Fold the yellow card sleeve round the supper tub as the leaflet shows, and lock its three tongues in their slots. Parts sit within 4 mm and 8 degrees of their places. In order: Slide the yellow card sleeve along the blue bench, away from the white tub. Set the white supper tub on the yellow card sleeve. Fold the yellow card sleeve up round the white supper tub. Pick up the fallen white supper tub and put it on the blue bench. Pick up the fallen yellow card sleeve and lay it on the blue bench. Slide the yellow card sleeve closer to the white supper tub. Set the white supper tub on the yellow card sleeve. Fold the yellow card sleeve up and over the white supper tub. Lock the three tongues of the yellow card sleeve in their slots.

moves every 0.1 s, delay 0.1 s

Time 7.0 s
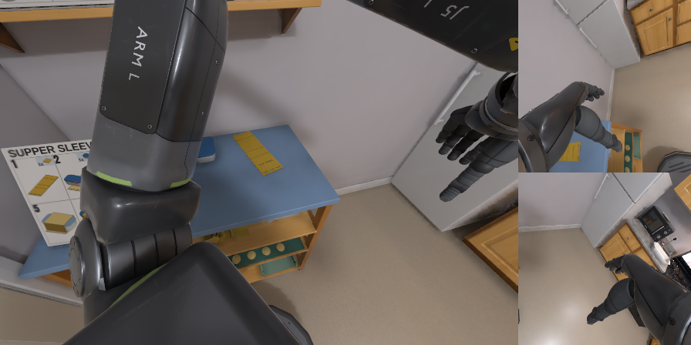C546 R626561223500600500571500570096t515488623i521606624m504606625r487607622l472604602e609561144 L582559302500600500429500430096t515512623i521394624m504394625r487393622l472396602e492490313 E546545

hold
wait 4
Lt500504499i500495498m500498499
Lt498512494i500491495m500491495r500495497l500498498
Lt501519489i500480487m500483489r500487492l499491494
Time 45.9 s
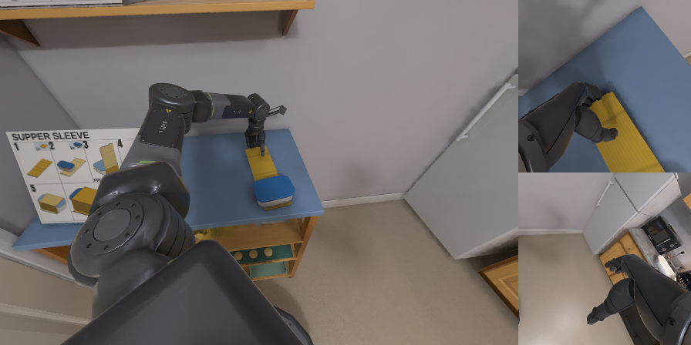C546 R626561221500600500572500569096t515488623i521606624m504606625r487607622l472604602e607561141 L499634410511593464525462411064t515491625i521413626m504412625r487411622l472409609e447554352 E547545

L501492494
L502486494501500500500i501500500
L502480493502500501500i500501500
L502477493503500501500i500502500
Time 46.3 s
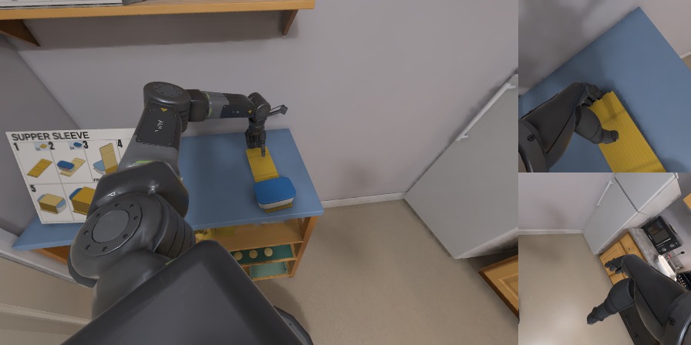C546 R626561221500600500572500569096t515488623i521606624m504606625r487607622l472604602e607561141 L499631408510593464525463411069t515494625i521410626m504412625r487411622l472409609e445553351 E547545

L501479492i500502500
L501486495501500500500i500502500
Li500502500
hold
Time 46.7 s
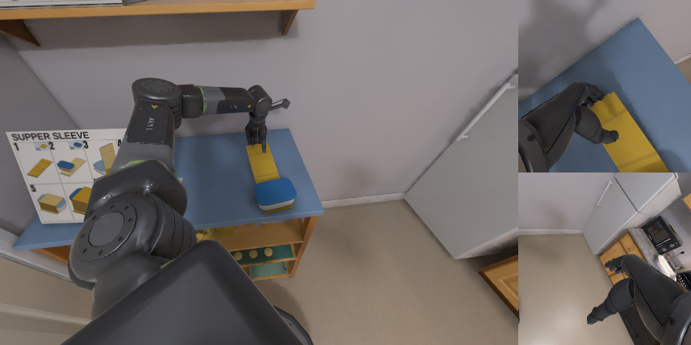C546 R626561221500600500572500569096t515488623i521606624m504606625r487607622l472604602e607561141 L500624406510594467525465410068t515494625i521411625m504411625r487411622l472409609e441551350 E547545

L500499500i500499500
Li500499500
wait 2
L500499499
hold
Lm499500500
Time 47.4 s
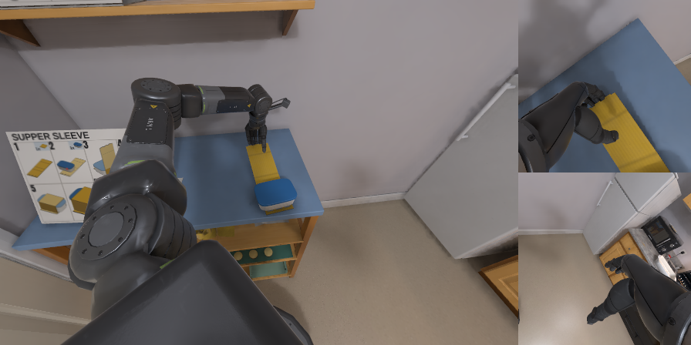C546 R626561221500600500572500569096t515488623i521606624m504606625r487607622l472604602e607561141 L500624405510594467525465410068t515494625i521411625m504411625r487411622l472409609e441551350 E547545

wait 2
L501489494503500501500
L503479488506500502500
L505471482507500502500m501500500
L505470479507500502500
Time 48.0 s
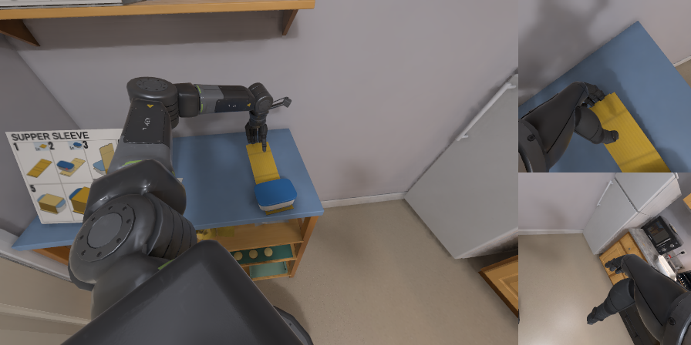C546 R626561221500600500572500569096t515488623i521606624m504606625r487607622l472604602e607561141 L500620403509595470526469408069t515494625i521411625m503411625r487410622l472409609e439550349 E547545

L506468475505500501500i500501500e490489495
L508466471503500501500r500501500
L509467467502501501500
L510469464503501501500
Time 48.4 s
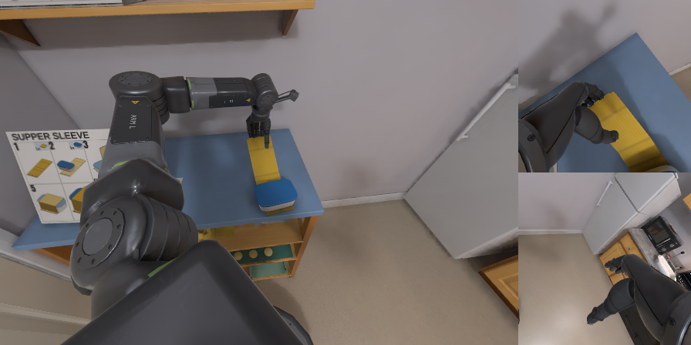C546 R626561221500600500572500569096t515488623i521606624m504606625r487607622l472604602e607561141 L502610396507597477526476407069t515494625i521411625m504411625r487410622l472409609e435546347 E547545

L511474461503500501500
L511477458504500501500
L512483456504500502500
L512489455505500502500
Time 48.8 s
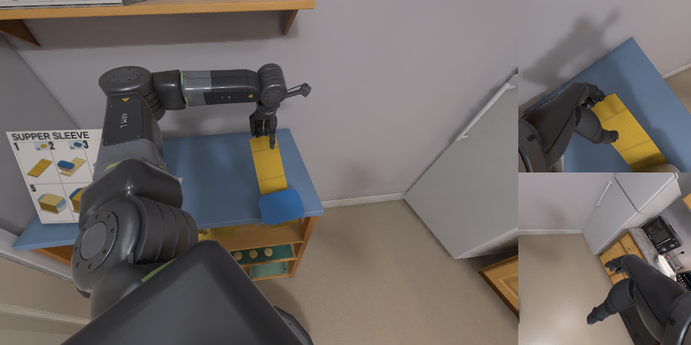C546 R626561221500600500572500569096t515488623i521606624m504606625r487607622l472604602e607561141 L506599382506598482526481405068t515494625i521411625m504411625r487411622l472409609e433544346 E547545

L512499457505500502500
L511509462506500502500
L507522475506500502500e515498505
L504532487507500502500e516501505
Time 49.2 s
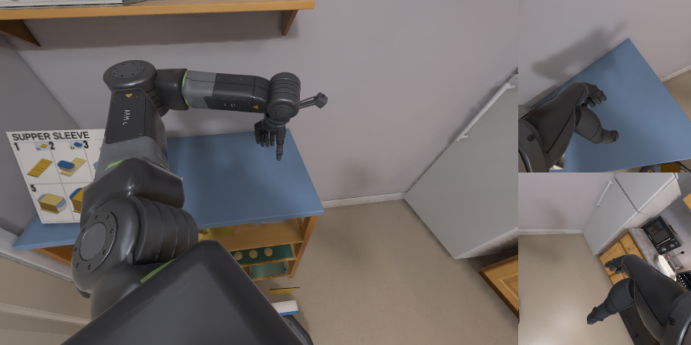C546 R626561221500600500572500569096t515488623i521606624m504606625r487607622l472604602e607561141 L511596364503600491527490404068t515494625i521412625m504411625r487411622l472409609e437542348 E547545

L502534495508500502500
L501532496510500503500
L501527494513500504500
L502523492514500504500
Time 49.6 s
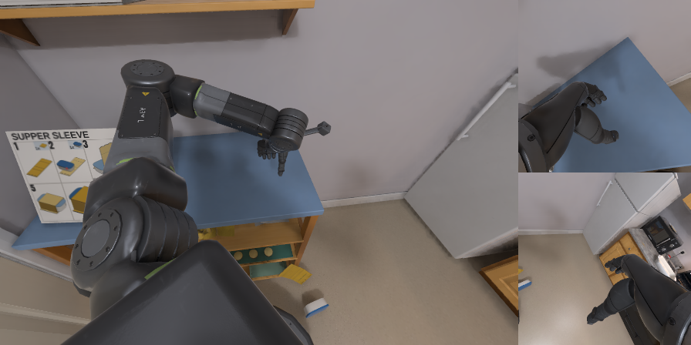C546 R626561221500600500572500569096t515488623i521606624m504606625r487607622l472604602e608561142 L512607361501600500527500404068t515494625i521412625m504411625r487411622l472409609e444542350 E547545

L503518492513500503500
L502513493511500503500
L501507496
hold
